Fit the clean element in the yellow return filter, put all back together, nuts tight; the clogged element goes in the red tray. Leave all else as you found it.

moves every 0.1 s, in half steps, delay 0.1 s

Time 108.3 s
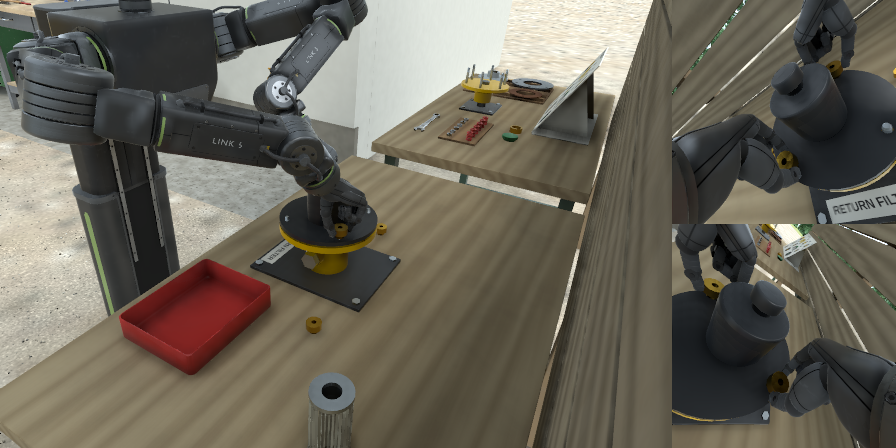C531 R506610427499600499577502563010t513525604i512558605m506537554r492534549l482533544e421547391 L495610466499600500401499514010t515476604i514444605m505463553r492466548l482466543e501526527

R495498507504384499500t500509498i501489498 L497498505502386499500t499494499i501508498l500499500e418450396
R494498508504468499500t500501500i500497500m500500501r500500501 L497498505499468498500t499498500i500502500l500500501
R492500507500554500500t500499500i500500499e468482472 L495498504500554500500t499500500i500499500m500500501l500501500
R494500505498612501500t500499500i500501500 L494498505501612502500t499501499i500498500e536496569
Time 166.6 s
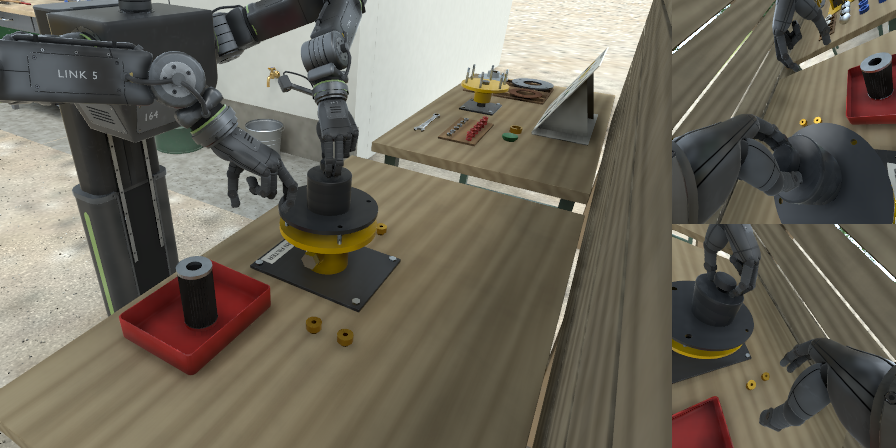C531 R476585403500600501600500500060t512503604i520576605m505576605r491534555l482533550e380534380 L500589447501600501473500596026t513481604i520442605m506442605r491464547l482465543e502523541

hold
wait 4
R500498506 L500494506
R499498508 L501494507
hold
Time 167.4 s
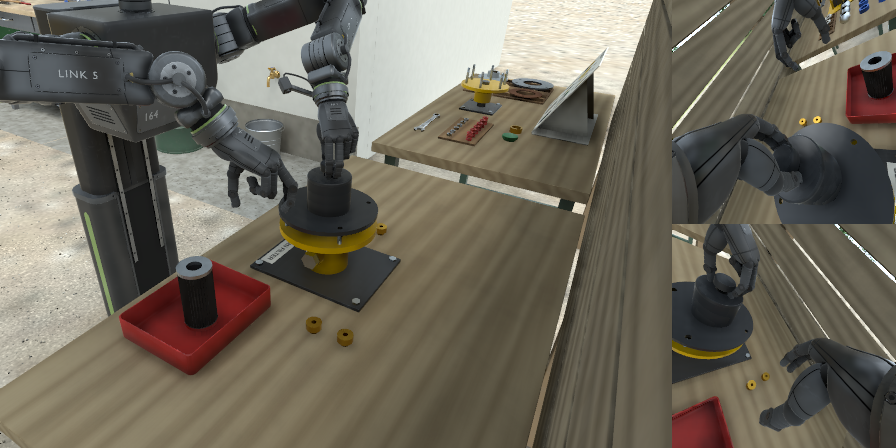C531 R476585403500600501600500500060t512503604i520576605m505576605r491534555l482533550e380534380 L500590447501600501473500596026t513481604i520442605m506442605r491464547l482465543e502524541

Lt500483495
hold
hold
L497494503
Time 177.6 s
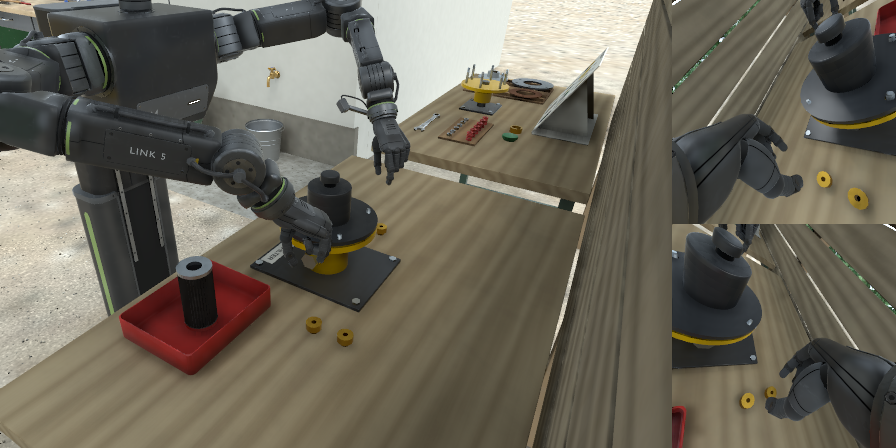C531 R494610400500600501596500528021t513516604i513561605m505537562r492534555l482533549e401546382 L530610480500600500461500592023t513485604i513436605m505464563r491466555l482468550e503540570

R507590499499490498500 L504590502499494498500
R504566499 L500566503
R500536500500496500500 L498536501
hold
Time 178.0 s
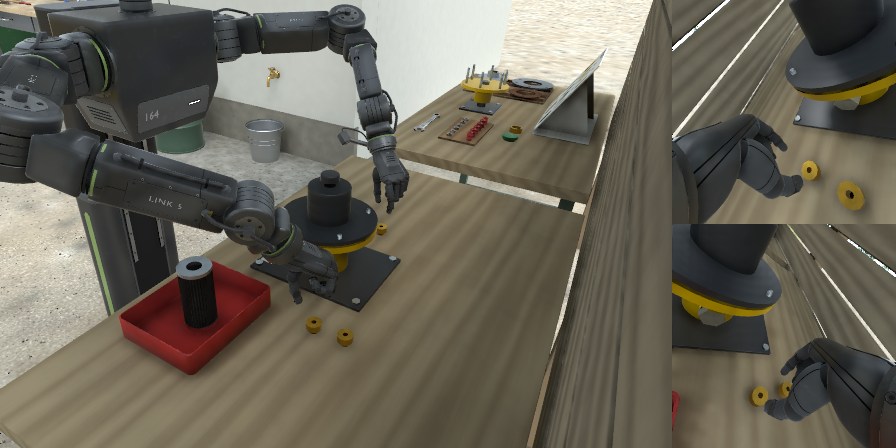C531 R496626399500600500594500534024t512514605i513564605m505536562r492533555l482533550e406555383 L531626480500600500457500590023t513485604i513436605m505464563r491466555l482468550e505549567

hold
R498500501
hold
hold
R498512501 L496514501
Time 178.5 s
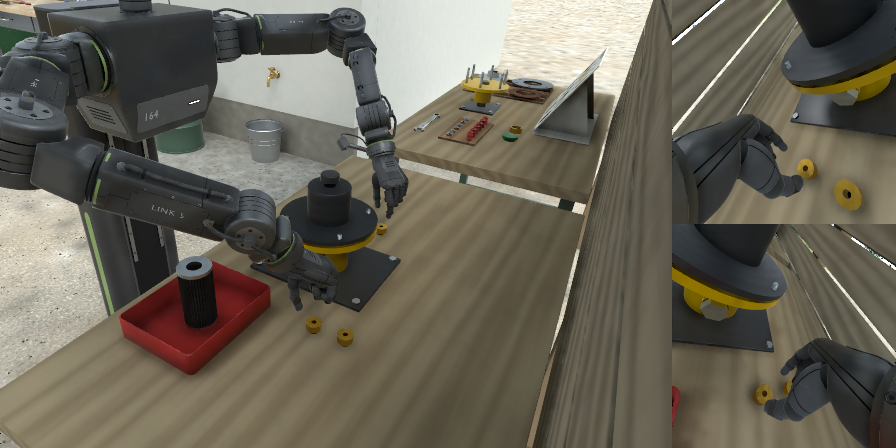C531 R496629400500600500594500535024t512514605i513564605m505536562r492533555l482533550e406556383 L531628480500600500457500590023t513485604i513436605m505464563r491466555l482468550e505550567

R498526501e510512505 L496528501
R500544500e518522508 L494546502
R499552498t500505500i500498500 L496554501t500498501i500503500
R498548501t500507500i500492500 L496548501t500496501i500505500
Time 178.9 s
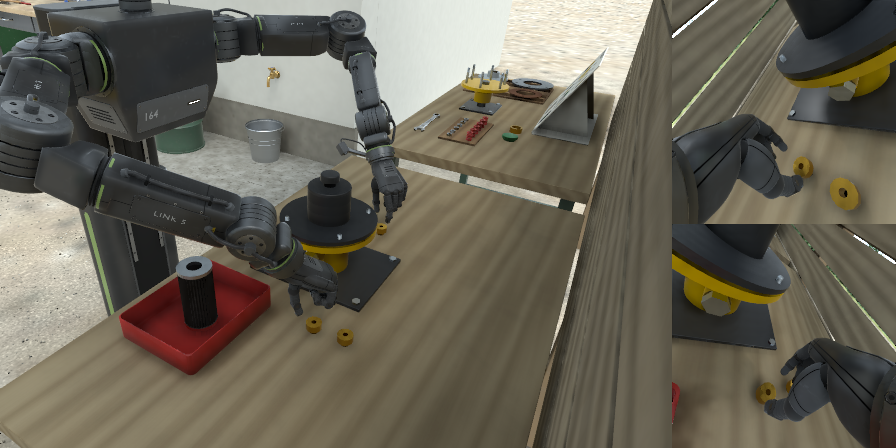C531 R496632399500600500594500535024t512514605i513564605m505536562r492533555l482533550e408558384 L531632481500600500457500590023t513485604i513436605m505464563r491466555l482468550e506552566

R498536501i500493500 L496536501t500495500i500505500
Rt500506500i500496500 L496520501t500495500i500505500
Rt500501500 Lt500495500i500505500
R498500501t500506498i500495499 Lt500496500i500505500
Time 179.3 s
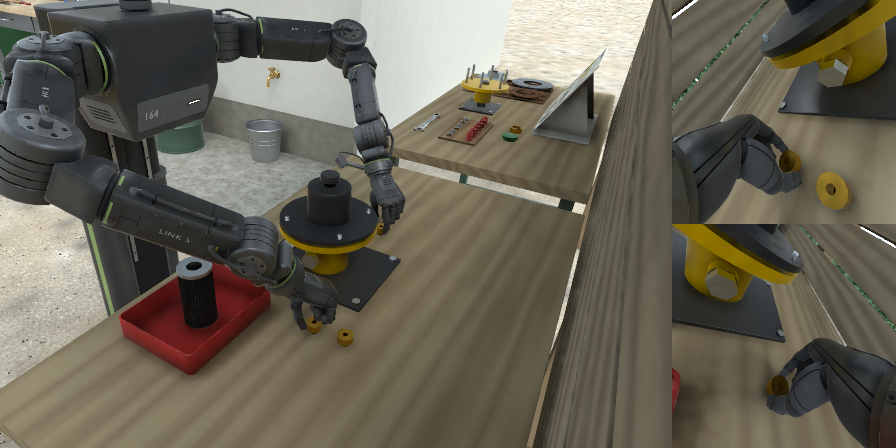C531 R497639399500600501594500535014t513521605i513558605m505536562r492533555l482533550e409562385 L530639480500600500457500590016t513481605i513441605m505464563r491466555l482468550e506557564

Rt501512496i501488497m500500497r500500498l500500498 Lt500496499i500504499m500500499
Rt501516495i502484495 Lt501490497i501510497m500500498r500500498l500499498
Rr500500497 Lt501484495i502515495m500500497l500500498
Rm500500497l500500498 Li502515495m500500497r500500498
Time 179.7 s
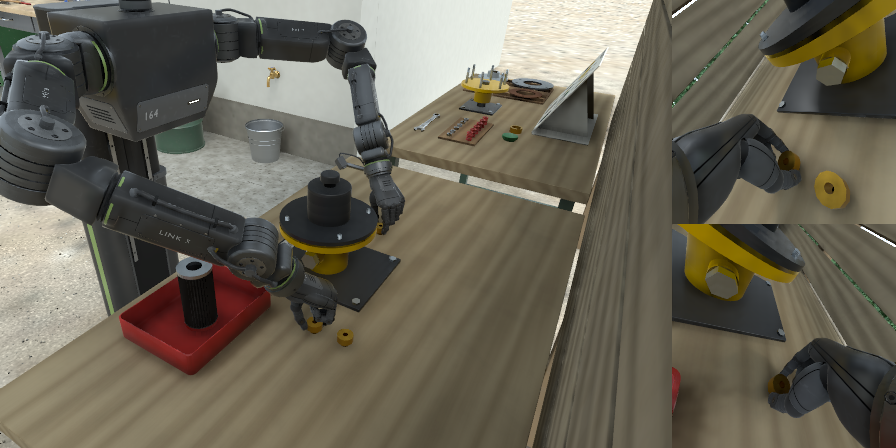C531 R497640399500600500594500535011t513523604i513557605m505536560r492533554l482533548e409562385 L530640481500600500457500590012t513478604i513444605m505464562r491466555l482467550e506557564

Rr500500498 Lt501484495i502516495m500500497r500500498l501500498
Rm500500497r500500498l501501498 Lm500500497r500500498
Lr500500498l501500498
Rm500500497r500500498l500501498 Lm500500497r500500498l500500498
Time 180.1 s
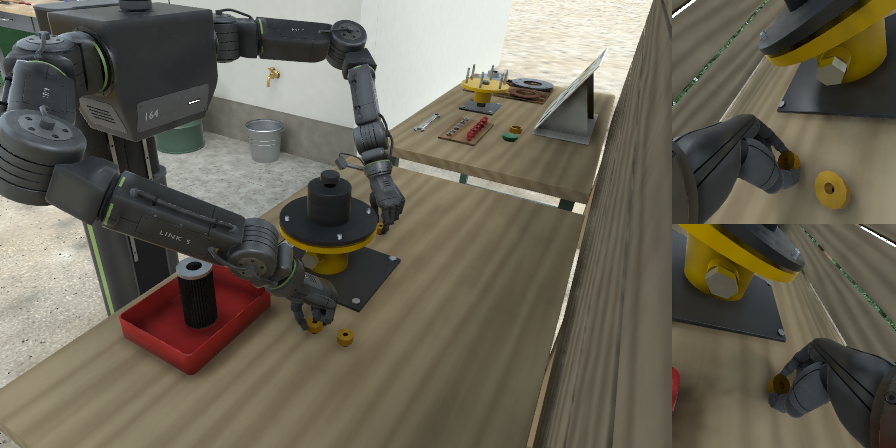C531 R497640399500600500594500535011t512523604i513556605m505537556r492533551l482534546e409562385 L530640481500600500457500590011t513477604i512444605m505463558r491466552l483467547e506557564

hold
R497498500m500500498r500501498l500500498 Lm500500498r500500498l500500498
Lm500500498r500499498l500499498
Rm500501499l500501499
hold
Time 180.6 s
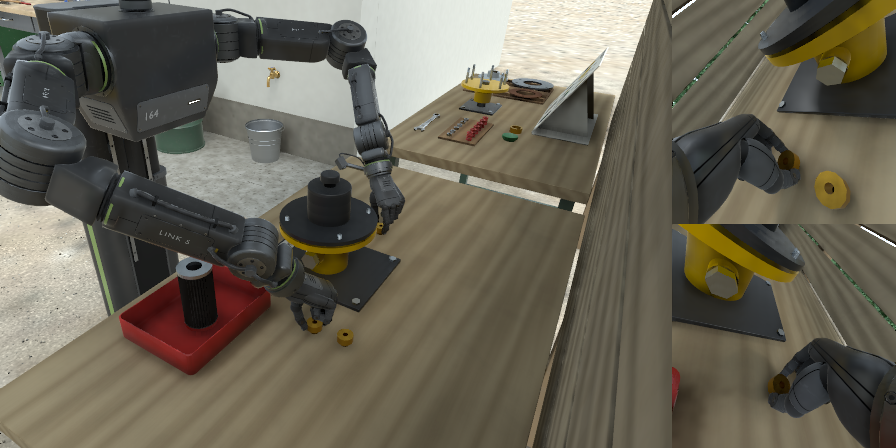C531 R497640399500600500594500535011t512523604i513556605m505537554r492534549l482534544e409562385 L530640481500600500457500590011t513477604i512444605m505463555r492466549l482467544e506557564

Rm500501499r500501499 Lm500499499r500499498l500499499
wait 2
R498488501 L497488500500498500500
R497472503500498500500 L497476500500496500500
R495444507500494500500i502485496r500501499 L496450498500488500500
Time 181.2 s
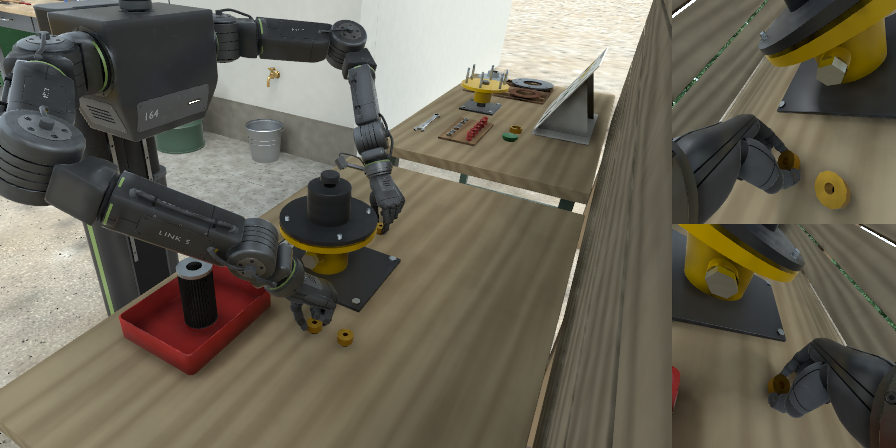C531 R497639399500600500594500535011t512523604i513556605m505538553r492535548l482535543e409562385 L530640481500600500457500590011t513477604i512444605m505462553r492465547l482465543e506557564

R492418512500488500500 L495428497500476500500
R491392521500480500500e484454490 L493406492500460500500e498466510
R489374528500472500500e485450495 L492394488500448500500e500460497
R488372535500468500500e485452495 L493386485500440500500
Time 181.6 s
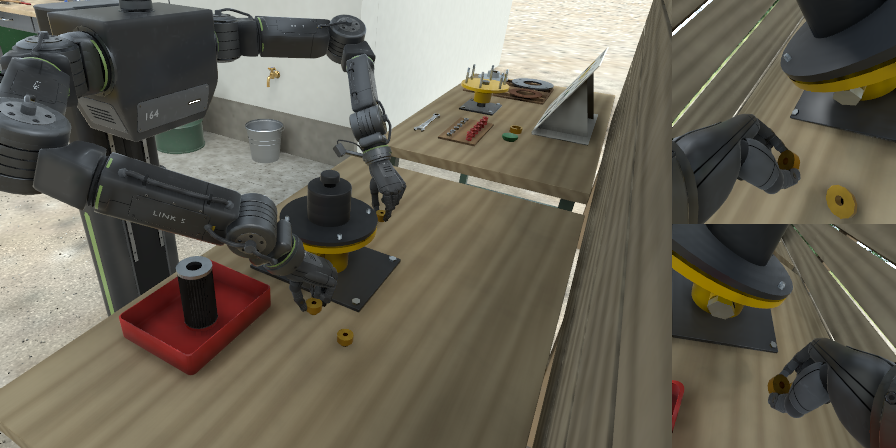C531 R496627401500600500591500541011t512523604i513556605m505538553r492536547l482535543e406557383 L530629480500600500446500584011t513477604i512444605m505462553r492465547l482465543e505553567

R481380545500468500500e486456496 L491386481500436500500
R474408565500470500500e487464498 L488398471500434500500
R466436590500472500500e492470499 L482418458500434500500t500485496i503516495r500499500
R459466612501474502500e500478503 L474446436502434499500e511468390
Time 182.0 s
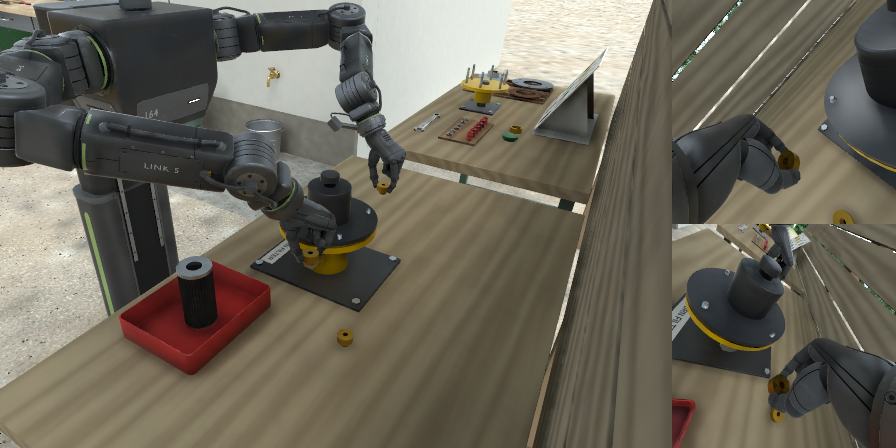C531 R493607408501600500583500556011t512523604i513556605m505538553r492536547l482535543e403548382 L529610477500600500419500559011t513477604i512444605m505462553r492465547l482465543e506545564

R454484624501474502500e507480505 L468468417502434499500e505460361
R451496627501476502500 L463486405502436499500e492454343
R454498621501478502500 L463492408500442500500e476452341
R460500601501484502500 L467496425499454498500e470458370
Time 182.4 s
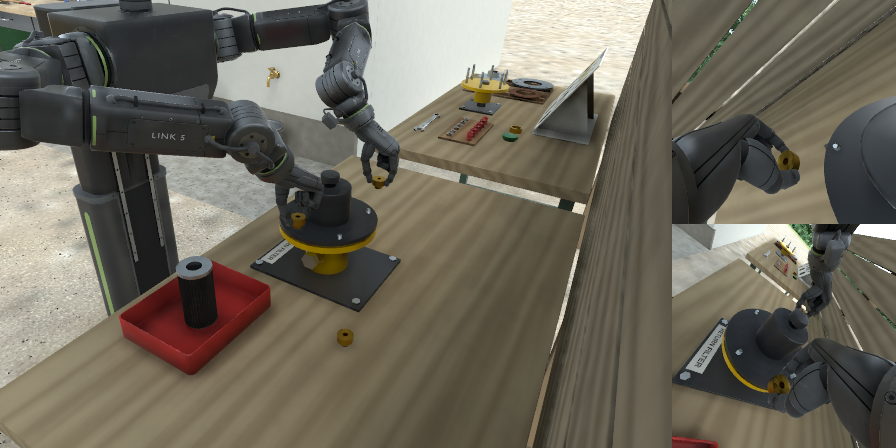C531 R487603427500600500573500568011t512523604i513556605m505538553r492536547l482535543e403544383 L525604464499600500403499524011t512478604i513444605m505462553r492464547l482465543e507539543

R472498574503488500500 L477496449499466498500e470466404
R484498546 L485498473e480480443
R491500523 L494498490500492500500
R496500511500498500500
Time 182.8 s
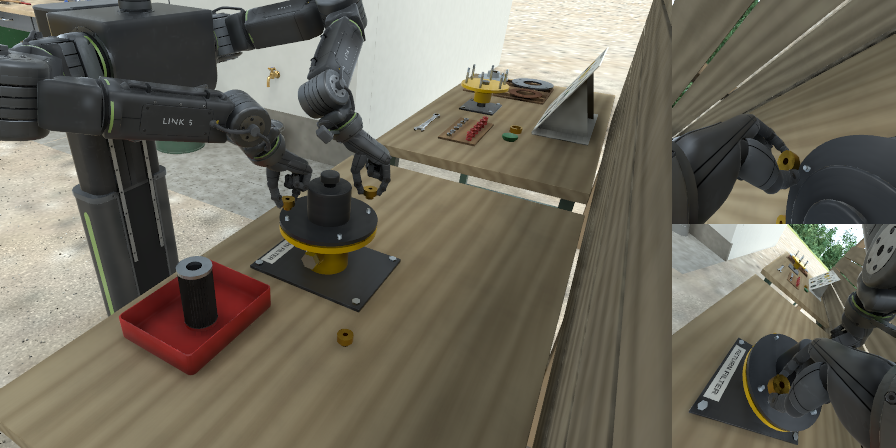C531 R481603441500600500568500574011t512523604i513556605m505538553r492536547l482535543e406542384 L520603453500600500400500501011t512478604i513444605m505462553r492464547l482465543e502532525

R498500504
hold
hold
R498508501 L498508501t502484495
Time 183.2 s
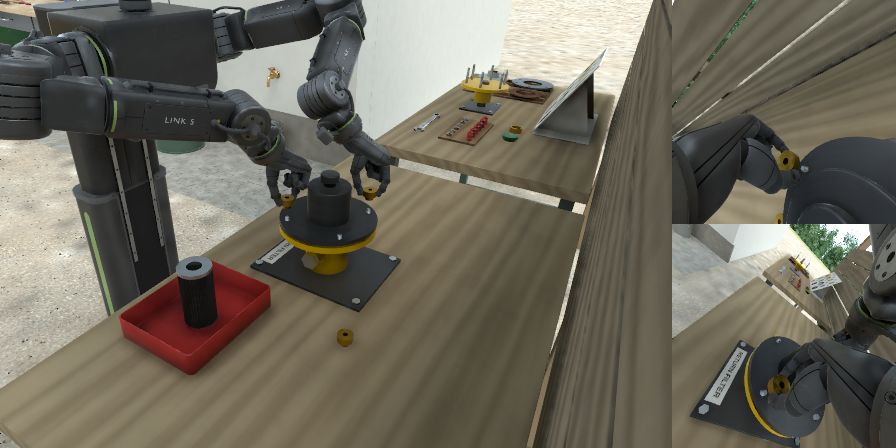C531 R481603442500600500567500574011t512523604i513556605m505538553r492536547l482535543e406542384 L520603453500600500400500500011t512478604i513444605m505462553r492464547l482465543e502532524

R500518503 L500518503e498504491
R500528503 L500528503e497506487
R500530503 L500528503
R497524503 L500522503
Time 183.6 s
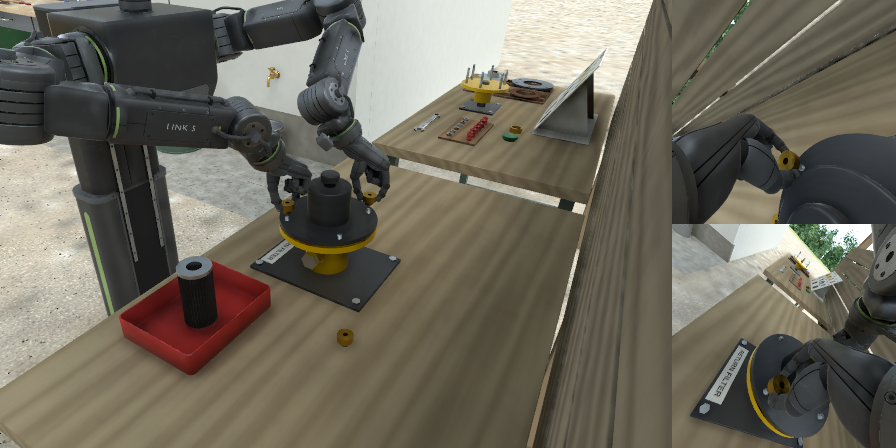C531 R481607442500600500567500574011t512523604i513556605m505538553r492536547l482535543e407544384 L520607453500600500400500500011t512477604i513444605m505462553r492464547l482465543e502532523

R498516504500506500500 L500516503500506500500
R497508503498536501500 L500508503500536500500
R497504503498570501500e498484501 L498502504500570500500
R497504503498600501500 L500500503499598498500
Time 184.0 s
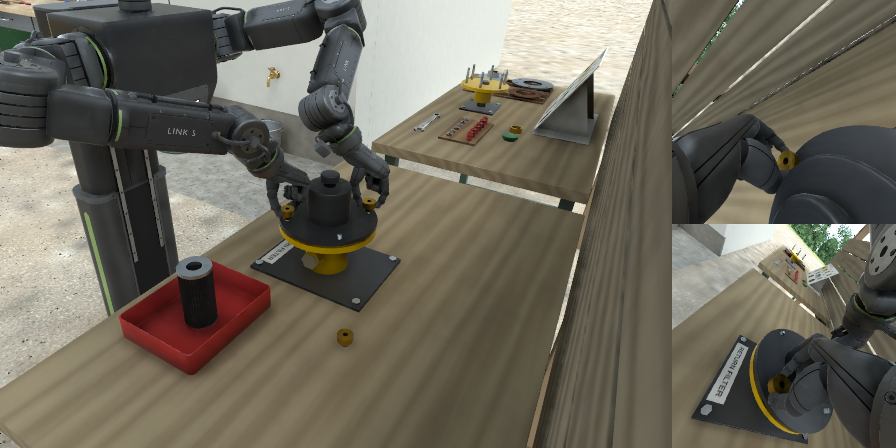C531 R481609442500600500571500570011t512523604i513556605m505538553r492536547l482535543e407544384 L520610453499600500400499507011t513478604i513444605m505462553r492464547l482465543e502534524

R498502501500620500500 L498500504500620500500e516496583
R500500500500630497500 L497500503500628500500
R502500499500626494500t503512497 L497500503498624501500
R500500500499620496500e576500540 L497500503498618501500
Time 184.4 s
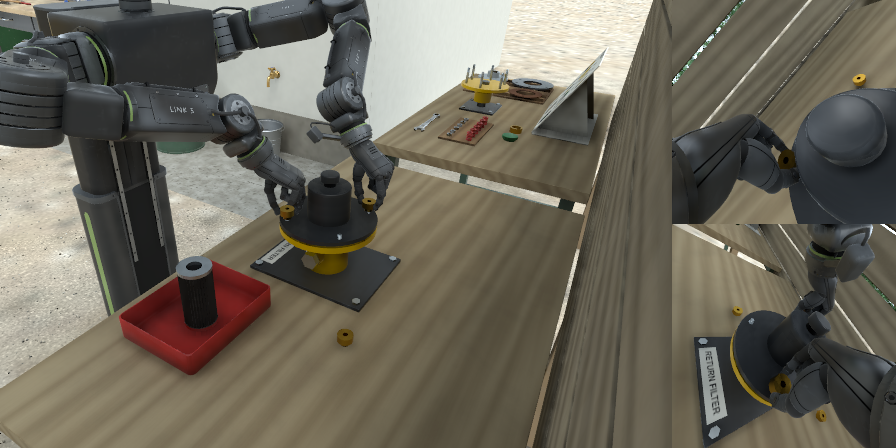C531 R481610442498600500600502504011t511524604i513557605m505538553r492536547l482535543e409545385 L520610453500600502430499572011t514477604i513444605m505462553r492464547l482465543e505533536

R498500501497612497500i503483495e588464556 L498498501497610500500e514542544
R498500501499606498500e595426574 L500498500496604498500t500486496e517590538
R498502501497604500500e595396598 L500498503497604500500
R497500500498616501500e595380629 L500500503498616501500
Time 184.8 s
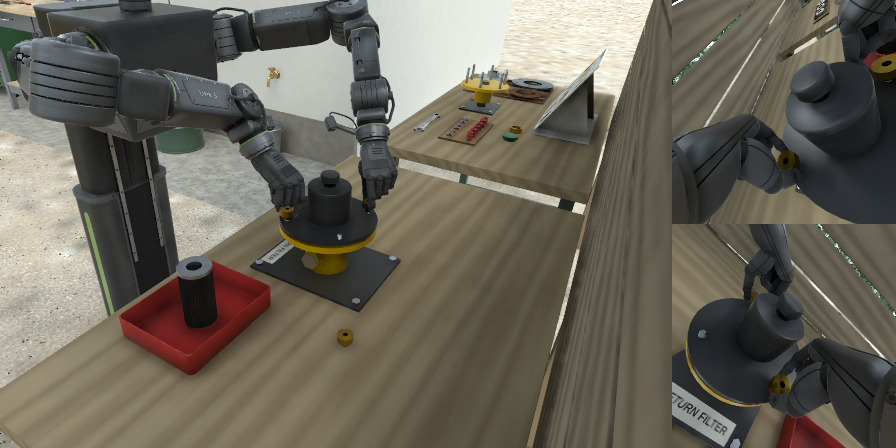C531 R481610442500600501582501443011t511523604i514556605m505538553r492536547l482535543e422541393 L520610453501600502487498599011t513477604i513444605m505462553r492464547l482465543e507539544

R496500498497630503500t504514497i501484495e588388648 L500500503497630503500
R496500498496640501500e575414649 L497500503497638505500
R497498500496634501500e558444632 L497498503497634505500e484542392
R497494500497596500500e534464595 L496494501495598504500
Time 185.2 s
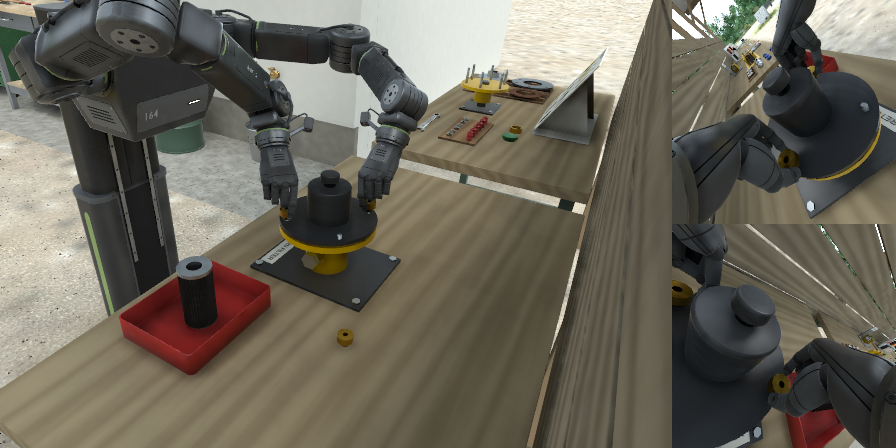C531 R481610442500600500521500402011t513523604i513556605m505538553r492536547l482535543e437522415 L520610453501600501558498582011t514476604i513443605m505462553r492464547l482465543e508554540

R496492501500552500500 L494490500e491496444
R496492501e504486526 L494490500500520500500
L496490501
hold
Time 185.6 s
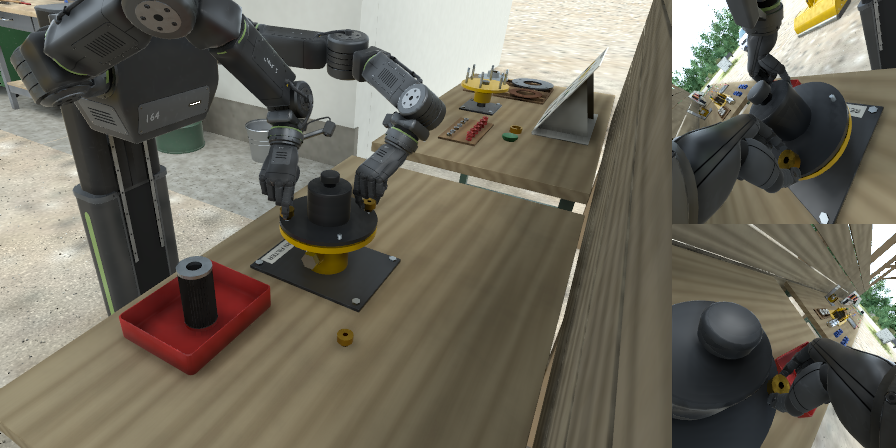C531 R481609442500600500489500401012t512523605i513556605m505538553r492536547l482535543e441517426 L520609453500600500581500559011t514476604i513443605m505462553r492464547l482465543e506555529

hold
hold
R496498501499454498500t502512497i502489497e489480502 L496496501500454500500t499490497i502514496
R496502501499408498500t501504499i501496499 L496500501500406500500t499496499i500505499
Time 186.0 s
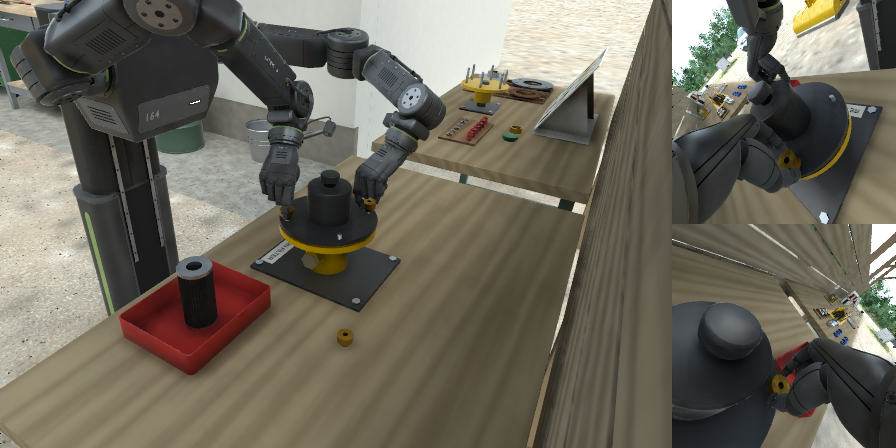C531 R481609442500600500491500400012t512523605i513556605m505538553r492536547l482535543e441517427 L520609453500600500580500559011t514477604i513443605m505462553r492464547l482465543e506555529

R494502502500374500500t500499500i500501500e459490437 L497500503499372498500t501500500i500499500
R497502503500364500500t499499500i500502500e447520393 L497500503499364498500t501501500i500498500
R497502500500376500500t499498500i500501500e443528388 L497500500497376500500t501502500i500499500
R497500500500392500500t499497500i500501500e441538395 L496500498496392501500t501503500i500499500
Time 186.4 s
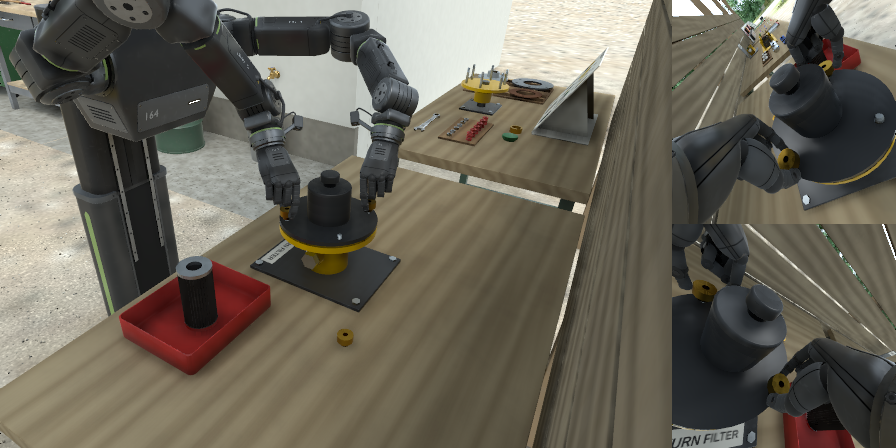C531 R481609442500600500557500418015t513521605i513559605m505538553r492536547l482535543e435514419 L520610453501600502522498598014t514478604i513440606m505462553r492464547l482465543e508548542

R497500500500406500500t499496500i500502500e438552398 L494498500496406501500t501503500i500499500
R497500503502410499500i500502500e430564397 L494498502497410503500t500502500i500499500e477422467
R497500500502408499500i500501500m500499504r500498502l500500502e424570402 L494498502498410501500t499502500m500501503r500502502l500500502e491478481
R497498497502406499500m500498506r500498505l500498504e425560419 L497498500497406500500m500501506r500501503l500501502e506524492
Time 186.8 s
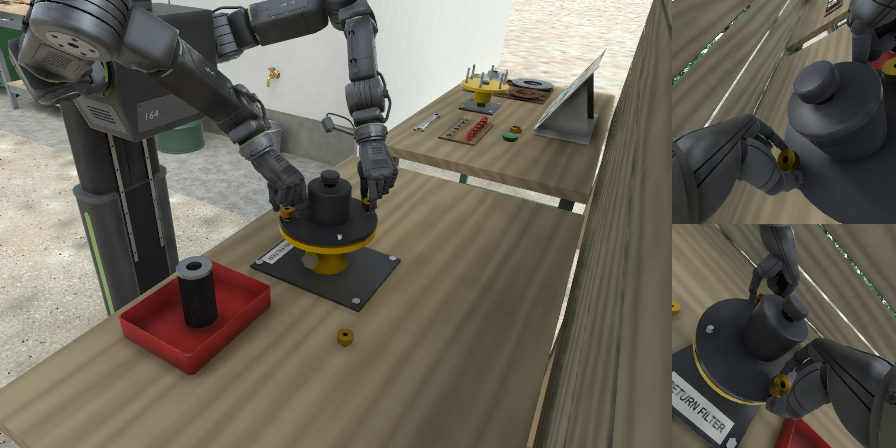C531 R481610442499600500593501463020t512517605i513561605m505538553r492536547l482535543e425521402 L520610453500600501466499594018t514481604i513439606m505462553r492464547l482465543e504530540

R499500498502398499500m500499507r500499504l501497504e426554432 L502496499497394497500m500501506r500503503l501502503
R499500498500386500500t501503500m500500506r500500506l500498504e437544449 L503496500497384497500t499500500i499501499m500500507r500501505l500501504
R497500500502388499500t501507500i500495500l500499504 L500496500497386497500t499496500r500501506l501501505
R499498498503400497500 L499496498499398498500i499500500l500500504
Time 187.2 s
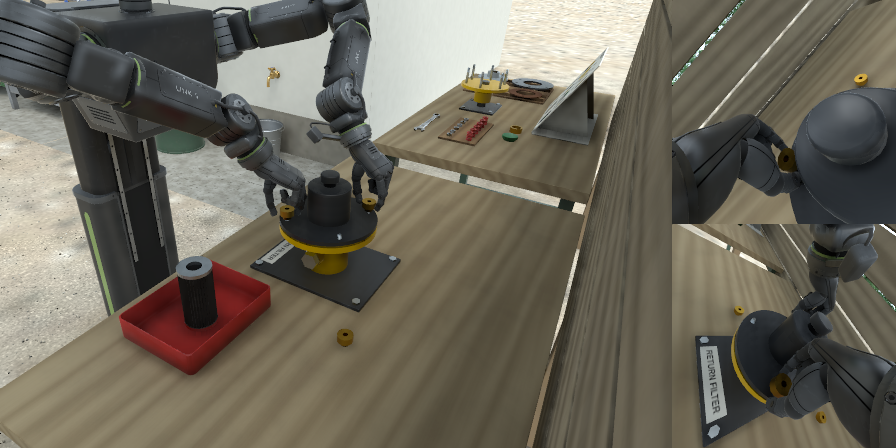C531 R481610442498600499599502516019t512517605i513561605m505536560r492534552l482533547e413531390 L520610453499600501423499564018t513482604i513439605m505464560r492466551l482467546e505532536

R504496499505414496500t500502500i500499500e495510494 L498498501499410498500t500496500
R506496500503430497500t500505498i501493498l501501500e490556479 L497498503500426500500t500501500e481498435
R501496502503478497500t500510497i501488497m500500498r500500498l501500498e489548481 L497500503502476499500t501495499i501506499m500500499r500500499
R497498500502532499500t500516495i502484496m500500497e491528489 L497500500502532499500t502489497i502511497m500500497r500500498l501500498
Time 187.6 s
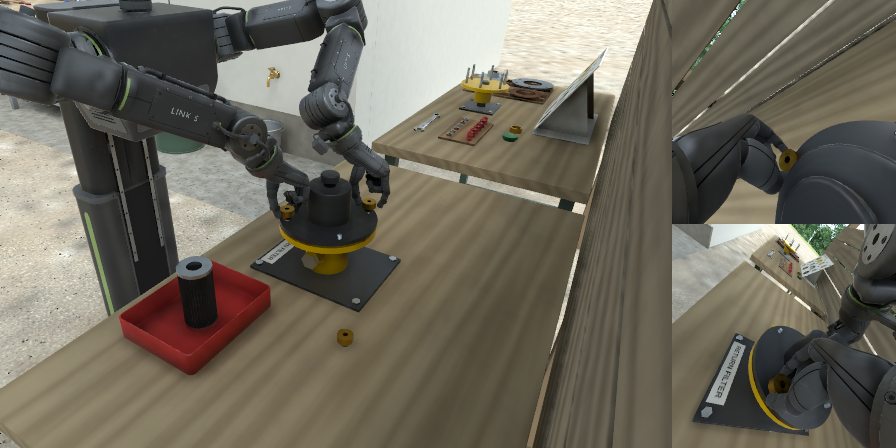C531 R481610442499600500574501567013t514522605i513558605m505536562r492534555l482533550e410532388 L520609453500600499401500510016t512480604i512439605m505464563r492466556l482467550e503533526

R497498503500574500500r500500498l501500498e491528489 L498500501500574500500t501483496i502516496r500500497
R498498504497602500500i502483495m500500497r500500498l501500498 L500498503500602500500t501485496m500500497
R501498502499620498500r500500498 L500498503501618502500t500486496i501513497m500500497r500500498l500500498
R504496499500624494500t502512496m500500497r500500498l500500498 L498500504501622502500t500485496r500500498
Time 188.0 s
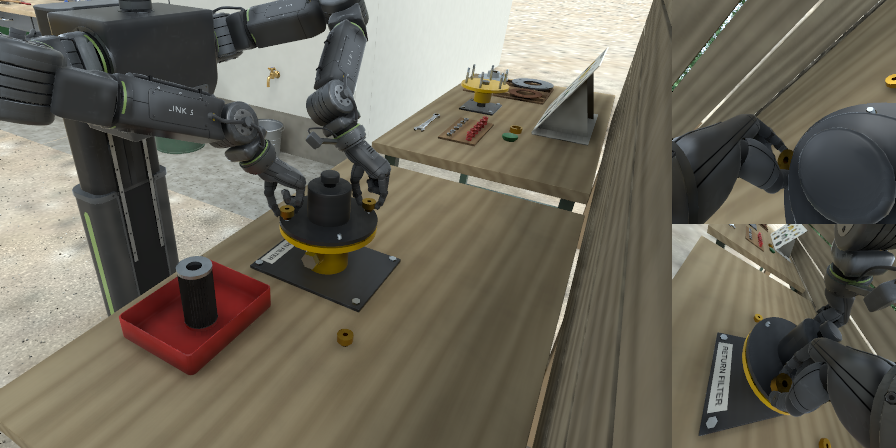C531 R480610442497600500595503532010t512525604i513559605m505536558r492534552l483533547e408538385 L520610453500600500414500550011t514477604i513443605m506463559r492467553l483467548e504532531

R503496497499618493500r499500498l500500498e562514529 L497500503498616501500t499486496m500500497r500500498l500500498
R502496499499612496500e577482547 L498498501497610500500i503514496r500500498l501499498e510522542
R499496498497606497500t500514496m500500498r500500498l500500498e586452563 L500498500497604500500
R497496500499602498500e586434579 L502498499497602500500i503516496m500500498r500500498l500500498
